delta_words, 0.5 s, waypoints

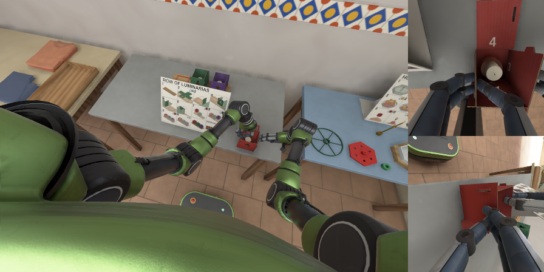R 353 815 375, -68 70 21, -67 -71 21, 0, tips 0 26 139, 12 20 155, -12 23 156. L 230 809 407, 0 100 0, 91 0 -41, 0, tips 0 6 142, 12 -8 145, -12 -5 144. Base. Camera 908, 0 90 45, 100 0 0

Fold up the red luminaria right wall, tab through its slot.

R right 27 up 7 near 7 tipaway 0t500509492i500496500m500495499 L down 1 tipaway 0t500481490i500519490m500519489 B500500500
